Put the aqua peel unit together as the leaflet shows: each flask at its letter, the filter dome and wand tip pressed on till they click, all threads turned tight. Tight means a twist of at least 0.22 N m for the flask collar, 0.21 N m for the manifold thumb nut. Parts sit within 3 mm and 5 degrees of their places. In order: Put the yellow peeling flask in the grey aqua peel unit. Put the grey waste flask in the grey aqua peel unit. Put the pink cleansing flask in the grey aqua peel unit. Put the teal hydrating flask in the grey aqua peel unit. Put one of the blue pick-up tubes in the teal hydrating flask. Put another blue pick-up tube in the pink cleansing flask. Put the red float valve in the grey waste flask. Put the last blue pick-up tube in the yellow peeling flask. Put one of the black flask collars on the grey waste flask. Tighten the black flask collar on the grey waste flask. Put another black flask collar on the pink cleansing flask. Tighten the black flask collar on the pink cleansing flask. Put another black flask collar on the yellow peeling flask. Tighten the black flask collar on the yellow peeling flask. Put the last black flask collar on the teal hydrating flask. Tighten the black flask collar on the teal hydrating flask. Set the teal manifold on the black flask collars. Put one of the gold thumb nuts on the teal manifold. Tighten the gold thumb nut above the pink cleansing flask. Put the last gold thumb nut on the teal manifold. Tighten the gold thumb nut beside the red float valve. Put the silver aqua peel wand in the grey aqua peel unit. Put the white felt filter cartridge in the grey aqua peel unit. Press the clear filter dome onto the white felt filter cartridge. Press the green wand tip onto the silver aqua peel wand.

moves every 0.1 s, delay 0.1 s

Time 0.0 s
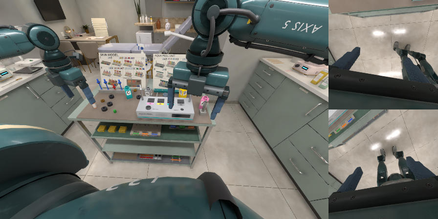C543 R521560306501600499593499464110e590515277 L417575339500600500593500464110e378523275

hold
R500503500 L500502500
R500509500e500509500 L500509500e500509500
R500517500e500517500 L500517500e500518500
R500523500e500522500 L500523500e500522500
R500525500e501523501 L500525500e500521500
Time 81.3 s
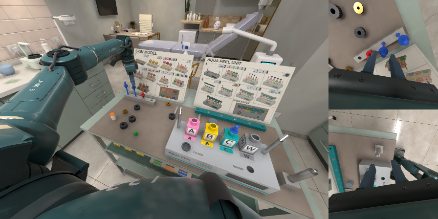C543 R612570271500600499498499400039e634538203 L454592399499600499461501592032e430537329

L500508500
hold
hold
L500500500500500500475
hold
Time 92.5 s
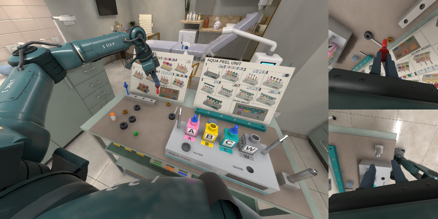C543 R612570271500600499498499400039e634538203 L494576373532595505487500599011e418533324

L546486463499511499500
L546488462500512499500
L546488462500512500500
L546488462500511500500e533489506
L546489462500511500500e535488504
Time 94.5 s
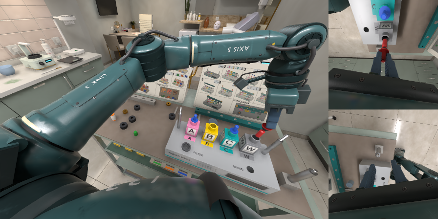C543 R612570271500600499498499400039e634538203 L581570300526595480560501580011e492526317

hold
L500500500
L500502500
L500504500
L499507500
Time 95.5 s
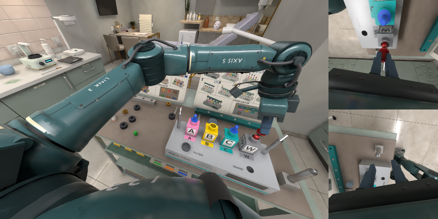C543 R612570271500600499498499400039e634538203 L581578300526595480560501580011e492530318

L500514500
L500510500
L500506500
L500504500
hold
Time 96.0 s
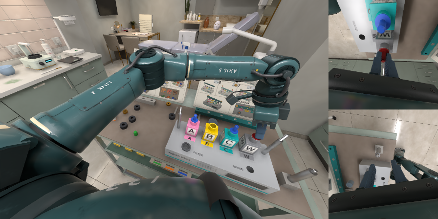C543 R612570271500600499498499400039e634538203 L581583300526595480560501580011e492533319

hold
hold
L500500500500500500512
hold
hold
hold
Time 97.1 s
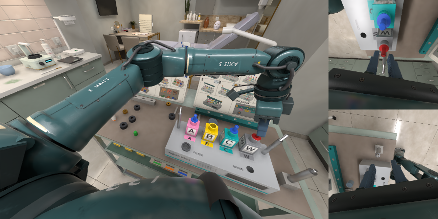C543 R612570271500600499498499400039e634538203 L579578302526595482557500582025e489530319

L453489536500485501500
L452495537500485502500e450491514
L451498537500484502500
L451500536501484502500
L451502537501485502500
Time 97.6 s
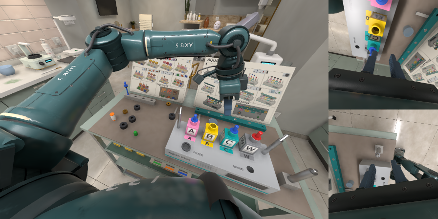C543 R612570271500600499498499400039e634538203 L555572321529595490532500595032e464524328

L451503537500485502500
L451503537500485503500
L451504537500485503500
L451504537500485502500e460501494
L450505537500484502500
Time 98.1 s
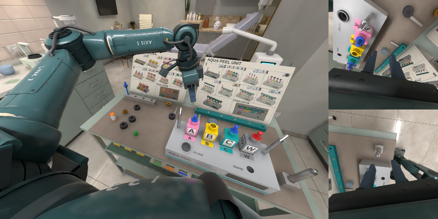C543 R612570271500600499498499400039e634538203 L528573341527596499504500600032e439526329

L451504537500484502500
L451505537500485502500
L450506536499485502500
L450506536499484502500
L451505536500484502500
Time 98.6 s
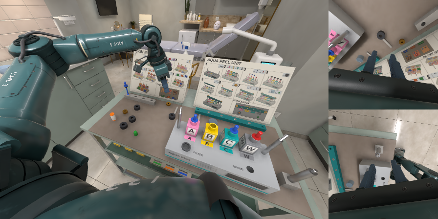C543 R612570271500600499498499400039e634538203 L501576361523597506475500597032e421528324

L451505536500485502500e483501492
L450506537500485502500
L451506536499485502500
L450507536499485502500
L451507536499484502500
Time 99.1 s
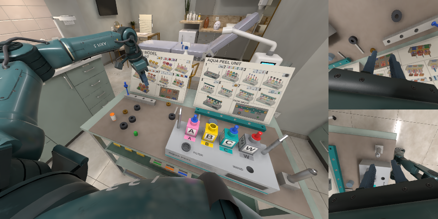C543 R612570271500600499498499400039e634538203 L475579380517598510448500586032e413531321

L451507536499484502500
L451507535500485502500
L451508535500485502500
L459511530500487501500
L474514520500491501500
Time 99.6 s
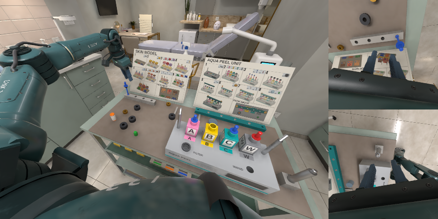C543 R612570271500600499498499400039e634538203 L448583399511599513426500567032e415534322

L487512511500495501500
hold
L500501501
hold
hold
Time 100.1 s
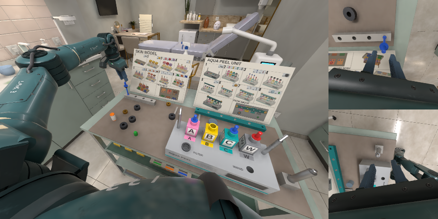C543 R612570271500600499498499400039e634538203 L440587405509599513420500560032e419536324

L500505500
L501511500
L501516500
L500518501
L500514500
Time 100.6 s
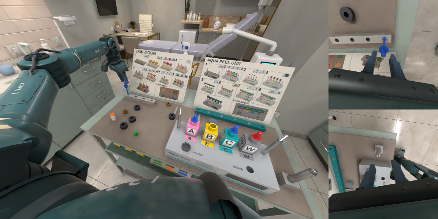C543 R612570271500600499498499400039e634538203 L440592405509599513420500560032e419538324

L501508500
L500503500
hold
hold
L500500500500500500475
hold
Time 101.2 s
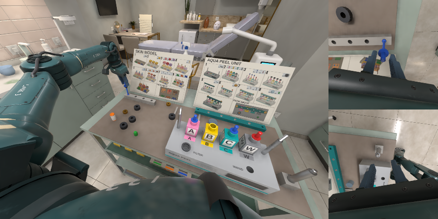C543 R612570271500600499498499400039e634538203 L440596405509599513420500560032e419539325

hold
hold
hold
hold
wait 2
L500488500
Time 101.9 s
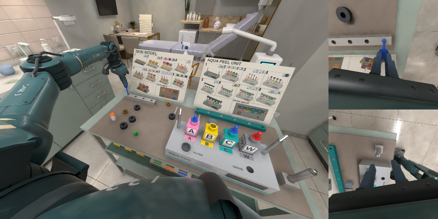C543 R612570271500600499498499400039e634538203 L440596405509599513420500560011e419539325

L501475499500501500500
L507461494500506500500
L515455487500512500500e495478494
L526457479500515500500
L534465471500516500500
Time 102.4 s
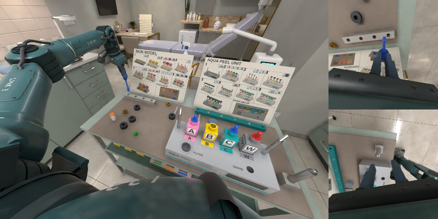C543 R612570271500600499498499400039e634538203 L445578401511599512428499569011e417532323

L540472467499517500500
L542476465499518500500
L544480464499517500500
L544483463499517499500
L544484463500518499500
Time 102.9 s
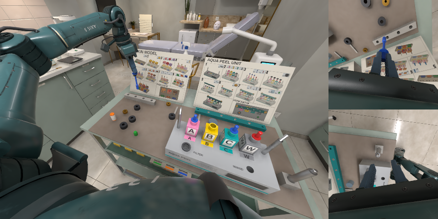C543 R612570271500600499498499400039e634538203 L467564383513599508453499588011e414526320

L545486463500517500500e508490501
L546487462499517500500e513488503
L546488462499518500500
L545489462499518499500
L544490462500517499500
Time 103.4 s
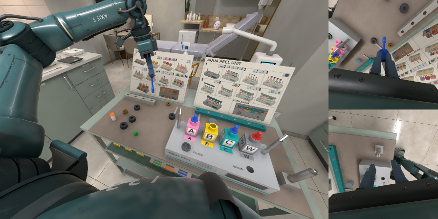C543 R612570271500600499498499400039e634538203 L491557363515599503485499599011e419521321

L544490462500517500500
L545490462500517500500
L545491462499517500500e532488505
L545492462499517500500e534488503
L545493462500517500500e537490502
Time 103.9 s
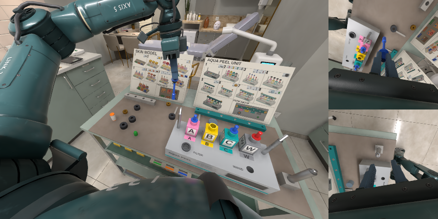C543 R612570271500600499498499400039e634538203 L512553344515599498513500599011e433516325

L545494462500517499500e539492501
L545496462500517499500
L544499462500517500500
L543506463500517500500
L540512466500516500500
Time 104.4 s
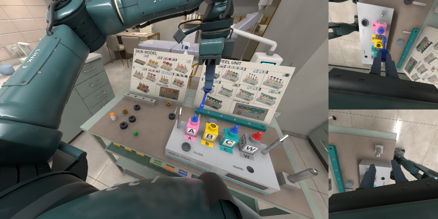C543 R612570271500600499498499400039e634538203 L536550324514599493544500590011e455512325

L526519478500512499500
L511522491500506499500
L502515499499502500500
hold
L500500500500500500500
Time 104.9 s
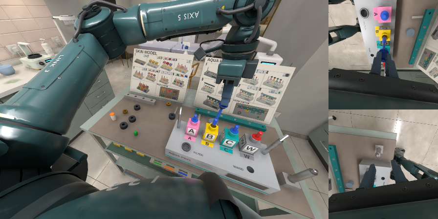C543 R612570271500600499498499400039e634538203 L548558313512599490560501580011e467515324

hold
R500500500
L500502500
L501505500
L501509500
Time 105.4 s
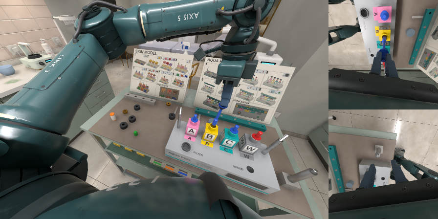C543 R612570271500600499498499400039e634538203 L548559313512599490560500580011e467516324

L500512500
L500519501
L500526501
L500529500
L500529500e500509503
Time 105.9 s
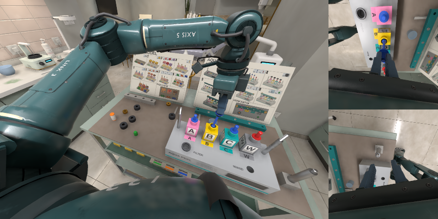C543 R612570271500600499498499400039e634538203 L548569314512599490560501580011e467520326

L500530500e499510503
L500528500
L500521500
L500512501
L500506500
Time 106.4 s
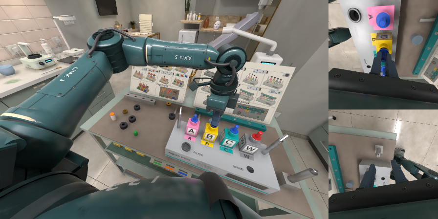C543 R612570271500600499498499400039e634538203 L548583313512599490560501580011e467526328

L500503500
hold
L500501500
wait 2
L500501500500500500512
hold
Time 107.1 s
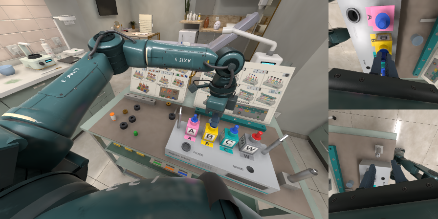C543 R612570271500600499498499400039e634538203 L548584314513599490560500580011e467527328

hold
hold
R497496502500502500519 L500493500
R492488507500505501500 L500483500
R481484516501508501500 L492471502501497501500
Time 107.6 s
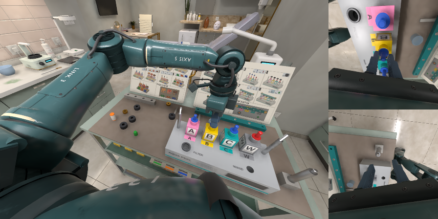C543 R612569271500600499496499400044e634538204 L548583314513599490560500580023e466526328

R467488528501512501500e500486537 L479463504501494502500
R458494536500515502500e497485548 L465464507501492502500
R454500539500516502500e494488551 L453474510501490502500
R454504539501516502500e490489550 L445485512501490502500
R455506539501515502500 L442492512501491503500
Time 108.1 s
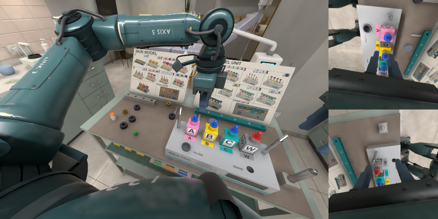C543 R594565286497600500474499403058e633532224 L535567317511599494550500587023e454518327

R455508539501515503500 L442497512501491503500
R455510539501516503500 L442501512501490503500
R455510539502516502500 L441504512501490503500e447506486
R455510539502516502500 L441505512501491503500e449509483
R456512538502516502500 L441505512500491504500e451511480
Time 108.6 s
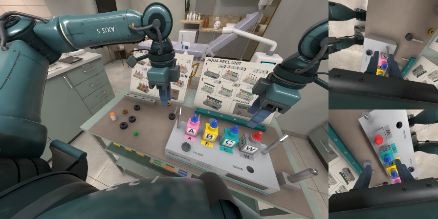C543 R567569309494600503445499417058e623528251 L500565324507600498532499595023e424519323

R456513539502516502500 L442506512500490504500e454512477
R456514539502516501500 L442506512500490503500
R457515538502516501500 L442506511500491503500
R457517538503516502500 L442507511500491504500
R458520538503516502500 L443506511500491504500
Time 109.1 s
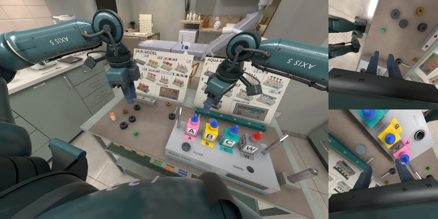C543 R546576327494600507424499435058e604529273 L472568329503600499516500599023e399527310

R460523537502515501500 L450505510501492503500
R460525536502515501500 L462504508501493502500
R463530535503516501500 L477503505500496502500
R466535533503516501500 L491501503
R471541528503516501500
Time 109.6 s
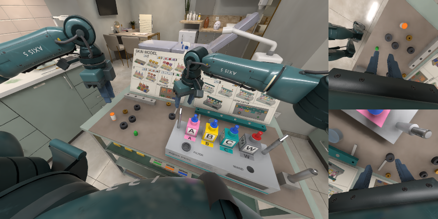C543 R524588347494599512409499459058e579535286 L449570334499600500503500600023e387535298

R477547522503516500500
R485545515503513500500
R494537508502508500500
R500524503501505500500
R501511501
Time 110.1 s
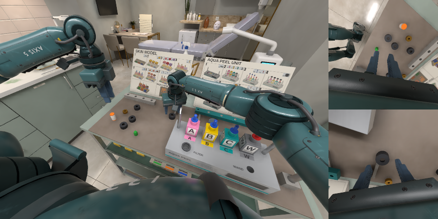C543 R512610357497599516401500483058e561547290 L449570334498600500503500600023e387535297

hold
hold
R501504500
R501509501
R501513500
R500513500
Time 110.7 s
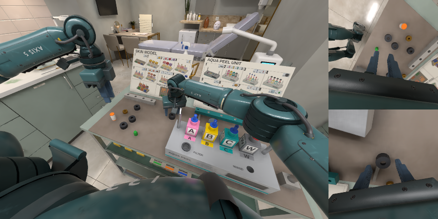C543 R513615357497599517401500485058e560549290 L449570334498600500503500600023e387535298

R500510500
R500506500
hold
hold
R500500500500500500471
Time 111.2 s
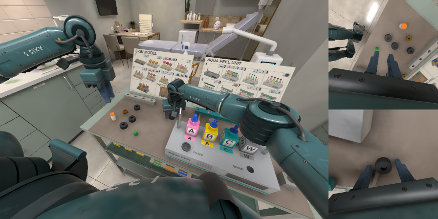C543 R513619357497599517401500485058e560552290 L449570334498600500503500600023e387535298

hold
hold
hold
hold
hold
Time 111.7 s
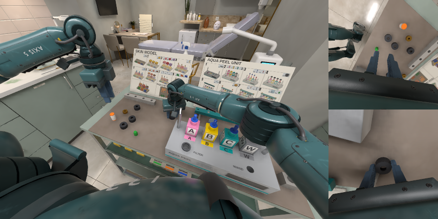C543 R513619357497599517401500485037e560552290 L449570334498600500503500600023e387535298

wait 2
R501489500500495500500
R503476498500489500500
R512465489500479500500
R522461480500469500500
R531461474500464500500
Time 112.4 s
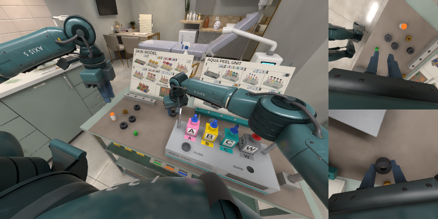C543 R515611355495599516405500468037e566547289 L449570334499600500503500600023e387535298

R535463471500463500500
R536465469499463500500e550481480
R536465468499463500500
R537465468499462499500
R538466468499462499500
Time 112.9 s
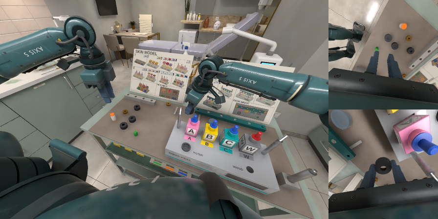C543 R533591340485598510446501416037e594537281 L449571334499600500503500600023e387535297

R537466468499463500500
R537465468499463500500
R538465468499462499500
R538465468499462499500
R538466468499463500500
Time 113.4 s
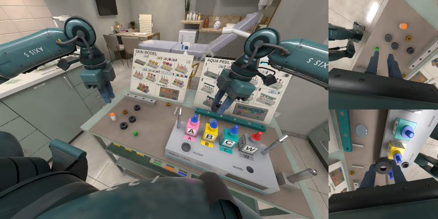C543 R553572323483599499513501401037e611531267 L449571334499600500503500600023e386535297

R539465468499463500500e517485475
R539465468499462499500e514472471
R537470469500462499500e512467467
R531497475500463500500e511479471
R524528482499463500500e512503481
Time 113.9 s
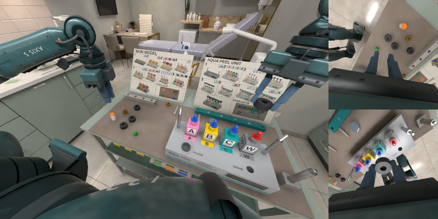C543 R573554306488599488574501432037e620520252 L449570334498600500503500600023e387535298

R515548490499463499500e510519494 L500500500
R508554496499466499500e507524501
R502544499500477500500
R501531499500489500500
R500516500
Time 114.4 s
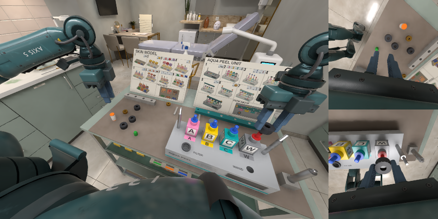C543 R580575300497598482599501486037e624527248 L449570334498600500503500600023e386535297

hold
R500500500
hold
R500500500
R499501500
R499502501
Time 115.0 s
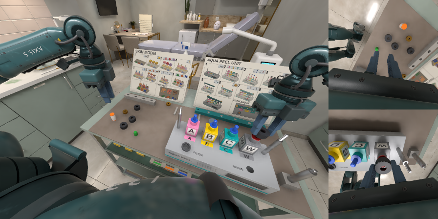C543 R581580300498598483599500489037e625529248 L449570334498600500503500600023e386535297

R500504501
R500505500
R500506499
R500506500
R500506500
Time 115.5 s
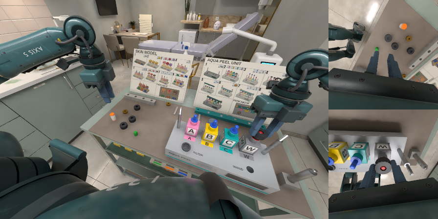C543 R580581300498598482599500489037e625530248 L449570334498600500503500600023e386535297

R500506500
R500506500
R500506500
R500505500
R500500500
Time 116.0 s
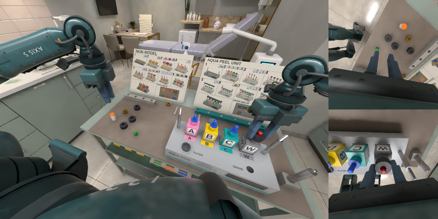C543 R580585301498598482599501489037e625532249 L449570334498600500503500600023e386535297

hold
hold
hold
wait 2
R500500500500500500510
hold
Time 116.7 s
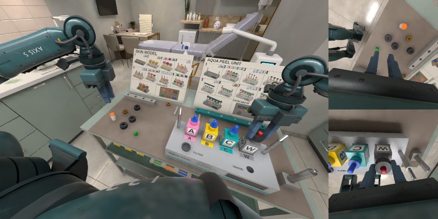C543 R580585300498598482599500489037e625532249 L449570334498600500503500600023e386535297

hold
hold
R500500500501500500500
R501501500507500499500
R501501501515500498500
R500500501515500498500
